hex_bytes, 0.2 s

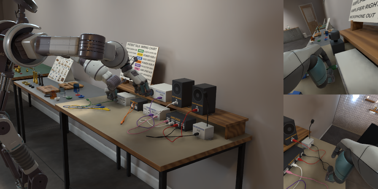R 9 533 1967, 21 97 15, 58 0 -82, 20, tips 24 30 133, 25 86 135, 9 54 93. L -216 750 2622, 19 93 30, 64 11 -76, 3, tips 24 -41 133, 27 -72 136, 9 -56 78. Base. Camera 1571, 0 26 97, 100 0 0

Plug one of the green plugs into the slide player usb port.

800800800800800800D4B8008008008008008008008008008058007FE897814837FFF800800800800800800800800800800800800
